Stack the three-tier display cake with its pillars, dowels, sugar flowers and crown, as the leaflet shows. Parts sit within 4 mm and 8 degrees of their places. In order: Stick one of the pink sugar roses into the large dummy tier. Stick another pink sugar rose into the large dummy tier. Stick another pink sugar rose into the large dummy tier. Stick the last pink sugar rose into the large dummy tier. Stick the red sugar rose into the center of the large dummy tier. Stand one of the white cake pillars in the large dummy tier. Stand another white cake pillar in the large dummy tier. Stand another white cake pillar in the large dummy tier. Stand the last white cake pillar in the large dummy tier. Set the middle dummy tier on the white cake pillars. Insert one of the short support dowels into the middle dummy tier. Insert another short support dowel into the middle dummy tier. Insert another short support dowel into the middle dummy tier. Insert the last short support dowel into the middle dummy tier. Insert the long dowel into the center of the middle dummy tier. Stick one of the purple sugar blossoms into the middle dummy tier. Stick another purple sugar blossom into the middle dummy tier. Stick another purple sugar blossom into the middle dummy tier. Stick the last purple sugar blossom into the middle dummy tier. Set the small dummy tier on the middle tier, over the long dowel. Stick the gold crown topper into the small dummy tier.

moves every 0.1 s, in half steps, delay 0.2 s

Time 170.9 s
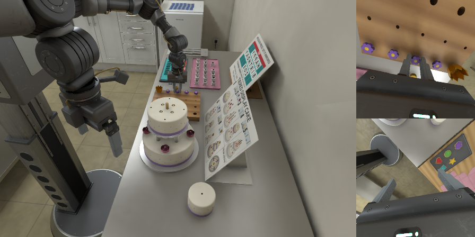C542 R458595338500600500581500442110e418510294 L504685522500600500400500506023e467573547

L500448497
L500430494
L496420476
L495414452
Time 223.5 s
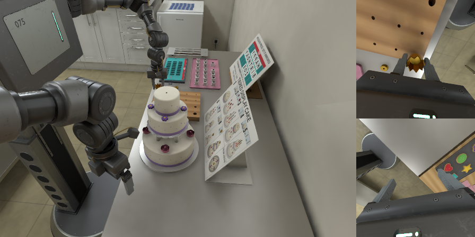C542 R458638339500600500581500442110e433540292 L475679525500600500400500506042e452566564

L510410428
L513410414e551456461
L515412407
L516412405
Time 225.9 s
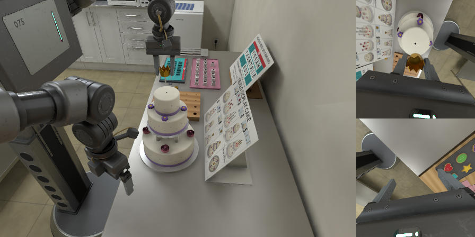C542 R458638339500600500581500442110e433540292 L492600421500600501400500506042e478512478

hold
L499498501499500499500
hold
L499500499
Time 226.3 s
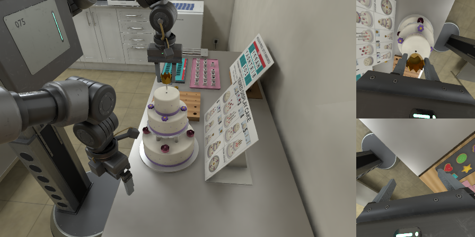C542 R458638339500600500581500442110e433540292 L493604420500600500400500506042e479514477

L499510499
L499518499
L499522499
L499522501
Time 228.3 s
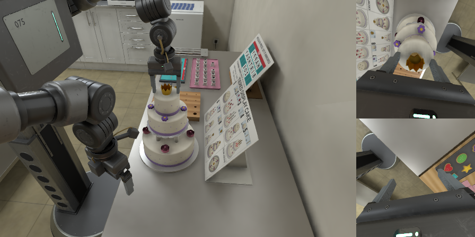C542 R458638339500600500581500442110e433540292 L493615419500600500400500506080e482522476

L500490500
L500474500
L500454500
L499444501e483458506
L494444508
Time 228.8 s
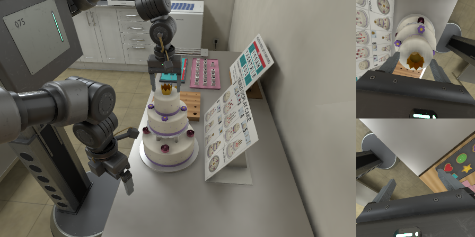C542 R458638339500600500581500442110e433540292 L493610419500600500400500506080e481520476

L489456523
L480472545
L471488571
L463498590
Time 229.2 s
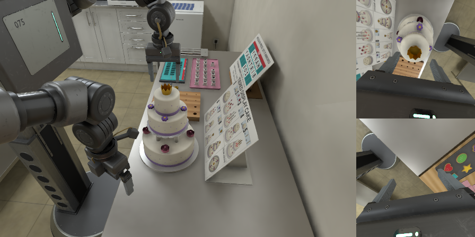C542 R458638339500600500581500442110e433540292 L491603423501600500400501506080e479513481

L460504596
L463504585
L470502563e494494562
L480500539e493492538
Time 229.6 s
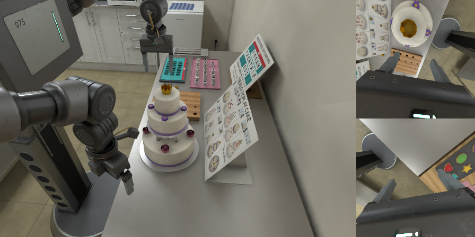C542 R458638339500600500581500442110e433540292 L484603439501600499400501506080e478512497

hold
hold
hold
hold
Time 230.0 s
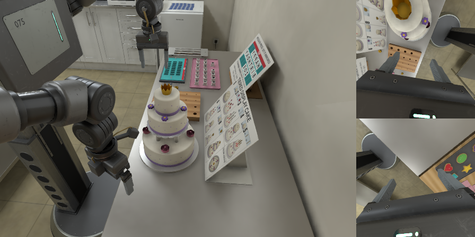C542 R458638339500600500581500442110e433540292 L481603444500600500400500506080e477511502

hold
hold
hold
hold
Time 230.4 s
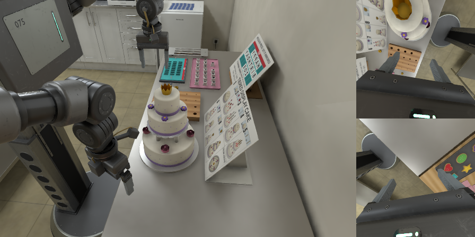C542 R458638339500600500581500442110e433540292 L481603444500600500400500506080e477511502

hold
hold
hold
hold
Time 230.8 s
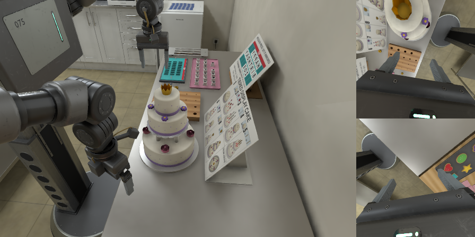C542 R458638339500600500581500442110e433540292 L481603444500600500400500506080e477511502

hold
hold
hold
hold
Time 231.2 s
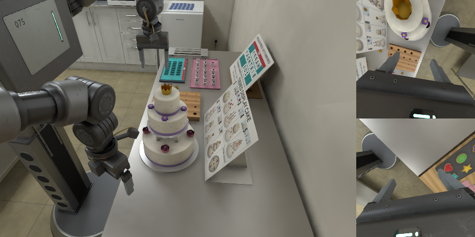C542 R458638339500600500581500442110e433540292 L481603444500600500400500506080e477511502

done
